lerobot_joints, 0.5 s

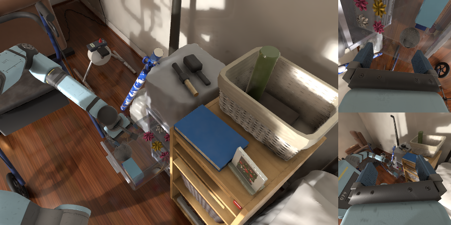R joints 78 30 -39 93 -54 60 -28, 595 -94 921, -5 100 -7, 100 4 -7, 94. L joints -33 65 3 120 39 -69 -10, 357 541 276, 20 18 -96, -63 -73 -27, 94. Torso joints 70. Camera 626 -12 1190, -8 60 -79, 99 13 -1
{"right_j1.pos": 78.1, "right_j2.pos": 30.3, "right_j3.pos": -39.4, "right_j4.pos": 92.9, "right_j5.pos": -54.3, "right_j6.pos": 59.9, "right_j7.pos": -27.8, "right_grip.pos": 100, "left_j1.pos": -32.7, "left_j2.pos": 65.1, "left_j3.pos": 2.7, "left_j4.pos": 119.6, "left_j5.pos": 39.3, "left_j6.pos": -69.4, "left_j7.pos": -9.6, "left_grip.pos": 100, "t1.pos": 70.4}

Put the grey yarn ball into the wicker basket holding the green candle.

{"right_j1.pos": 78.1, "right_j2.pos": 30.3, "right_j3.pos": -39.4, "right_j4.pos": 92.9, "right_j5.pos": -54.3, "right_j6.pos": 59.9, "right_j7.pos": -27.8, "right_grip.pos": 100, "left_j1.pos": -28.9, "left_j2.pos": 68.6, "left_j3.pos": 1.1, "left_j4.pos": 111.8, "left_j5.pos": 64.6, "left_j6.pos": -72.6, "left_j7.pos": -23.8, "left_grip.pos": 100, "t1.pos": 70.4}
